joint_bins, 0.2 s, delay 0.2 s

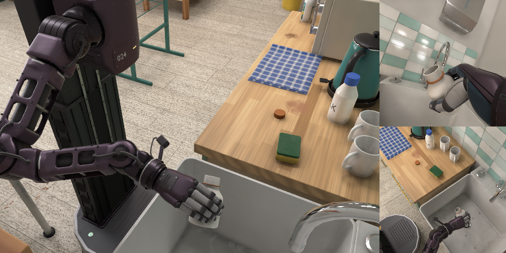R joints 1 59 -10 119 -4 -37 86, 533 -308 154, 71 19 -68, 70 -35 63, 50, tips 14 8 104, 17 69 105, 3 71 105, -11 72 102, -23 68 92. Torso joints 704. Camera 679 -678 703, -35 67 -65, 89 46 0

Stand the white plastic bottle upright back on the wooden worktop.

133 123 123 132 145 128 134 110 128 128 128 128 128 128 128 128 128 128 128 128 128 128 128 128
